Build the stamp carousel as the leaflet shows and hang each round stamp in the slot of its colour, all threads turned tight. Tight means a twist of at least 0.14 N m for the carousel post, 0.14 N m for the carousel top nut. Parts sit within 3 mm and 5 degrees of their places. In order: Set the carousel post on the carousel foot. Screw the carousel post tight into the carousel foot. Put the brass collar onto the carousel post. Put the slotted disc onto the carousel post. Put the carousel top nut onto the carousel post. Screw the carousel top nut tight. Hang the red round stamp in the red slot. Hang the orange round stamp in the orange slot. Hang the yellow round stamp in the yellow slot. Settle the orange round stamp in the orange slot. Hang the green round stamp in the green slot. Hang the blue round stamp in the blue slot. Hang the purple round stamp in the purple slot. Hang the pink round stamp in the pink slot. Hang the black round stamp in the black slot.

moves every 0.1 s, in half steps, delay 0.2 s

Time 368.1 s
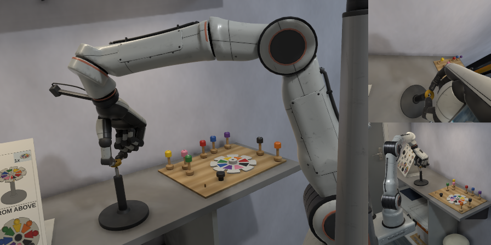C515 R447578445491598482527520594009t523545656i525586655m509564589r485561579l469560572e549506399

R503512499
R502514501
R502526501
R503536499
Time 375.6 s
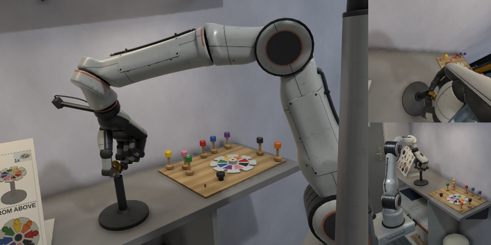C515 R447585443494597475527526593007t525545655i526583654m509564589r486561579l468560572e546507400

R501494507489496491500t500505498r500500501l501500501
R503494508491496492500
R504496506493498495500i500500501
Rm500499501l500499501
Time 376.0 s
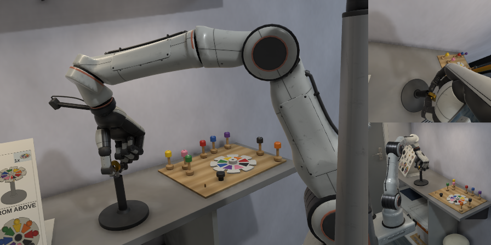C515 R447584443502595468527530592008t525545656i526583655m509564589r486561580l468560572e541509402

Rr500500501
hold
hold
Rm500500501
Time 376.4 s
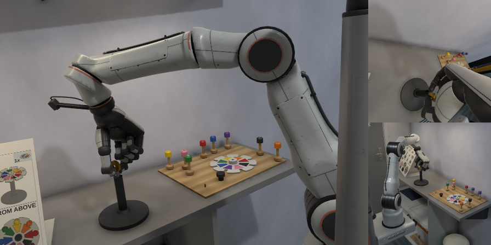C515 R447584443502595468527531591008t525545656i526583655m509563591r486561581l468559573e541509403

Rl501500500
hold
R504496506497500501500
R504494506496500500500l501500501
R504494506496500500500
R504494506495500502500r500499500
R504494506495500502500t500505497l501500500
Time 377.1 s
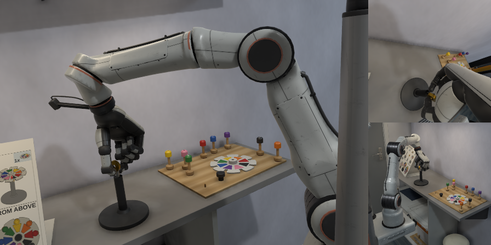C515 R447584443502594466526532591008t525544656i526583655m509563591r486561581l469559574e540509403

R506492507495500502500
hold
hold
hold
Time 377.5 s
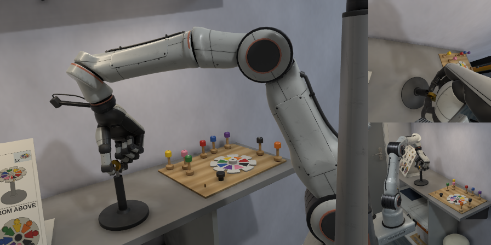C515 R448583443501593463526536590009t525543656i526583655m509563591r486560581l469559574e541509404

hold
hold
hold
R505496504496502500500
R504496506493502501500
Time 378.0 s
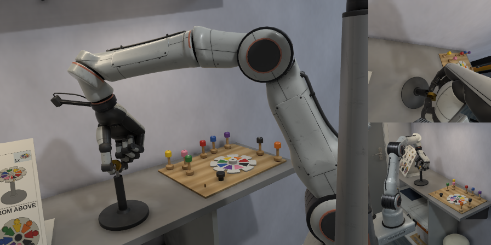C515 R448583443501593463526536590009t525543656i526583655m509563591r486560581l469559574e541509404

R504496506494500504500l499500500
R504496506495500502500l499500500
R504496506493500501500l500500501
R504496506493500501500l501500500
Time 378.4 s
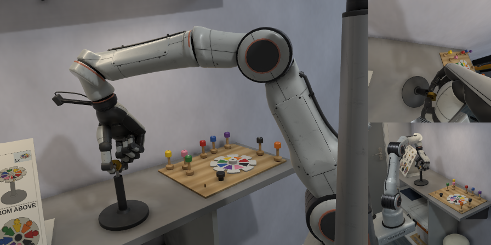C515 R448583443500591459526540588009t525543655i526583655m509563591r486560581l468558574e541509404

R504496506t500506498l502500500
hold
Rl501500500
hold
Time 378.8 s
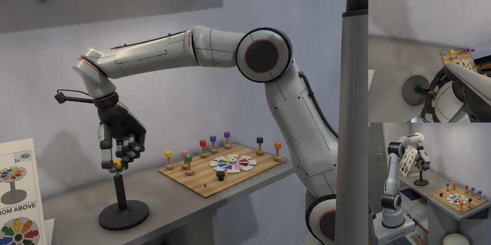C515 R448582443500590456525543587009t524543655i526583655m509563591r486560581l469558574e541509405

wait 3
R505498504497500503500
R505498504492500503500
R504498506490500502500
R504498506490500502500
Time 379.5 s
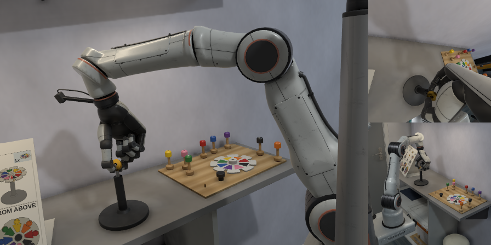C515 R448582443499589454525545586008t524544655i526583655m509563591r486560581l469558574e541509405

R504498506490502502500
R504496506492502503500
R504498506495500502500
hold
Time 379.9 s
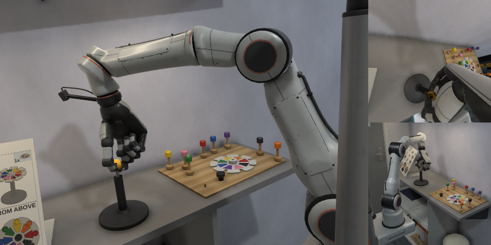C515 R447582443497586448525551583008t524544655i526583655m509563591r486560581l469558574e541510407

Rl499500500
hold
Rl500501500
Rl501500500
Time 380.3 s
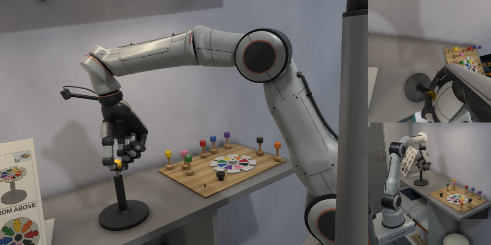C515 R448582443497585447524552582008t524544655i526583655m509563591r486560581l469559574e541510407

Rl502500500
Rl501500500
Rt500502498i499503500m500500502r500500502l501499502
Rt499495500i498510501m500499508r500497504
Rt499490500i498516501m500500509r500498509l500499506
Rt499490500i498514501m500500509r500499506l500499505
Rt500492500m500500507r500500504l500499503
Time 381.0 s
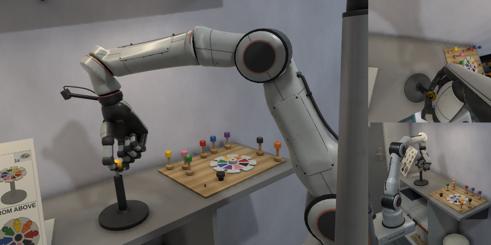C515 R448582444497585447524552582021t523537655i524596656m509563600r486557588l469557578e541510407

Rt500497500m500499505r500500503l500500502
Rl500500502
Rr500500503l501500502
Rr500499502l501500502
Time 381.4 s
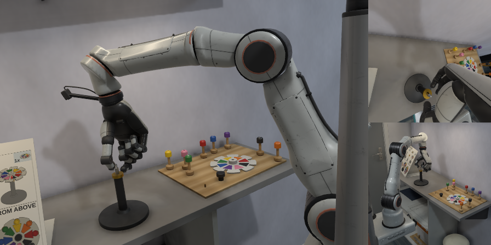C515 R448582444497585447524552582028t523532655i523601657m509562605r486558591l469557581e541510407

Rl501500502
Rl500499502
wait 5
R505498498
hold
R503496499
